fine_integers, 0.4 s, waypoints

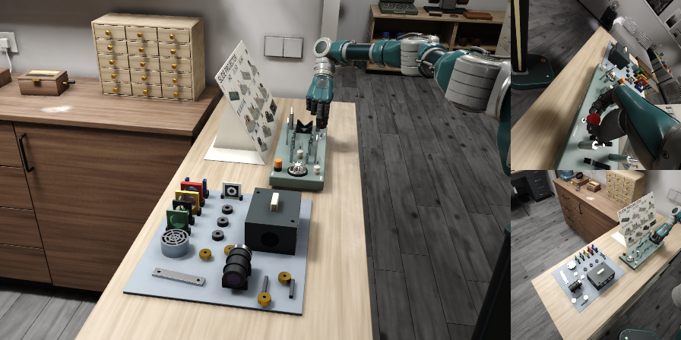R -37 -680 94, 2 0 -100, 76 65 1, 17, tips 15 30 125, 23 60 125, 6 64 125, -10 43 56, -22 42 51. Base. Camera 969 303 695, -53 -69 -49, -80 60 2
-3739,-68040,9431,13116,28389,151,1718,1485,2973,12462,2345,6002,12546,553,6380,12507,-1028,4288,5601,-2179,4157,5091,0,0,0

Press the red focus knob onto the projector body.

-3765,-68036,8760,13137,28407,-11,231,1596,4803,11929,2211,5220,12277,611,5543,12228,-1067,4242,5569,-2133,4156,5081,4,-3,0
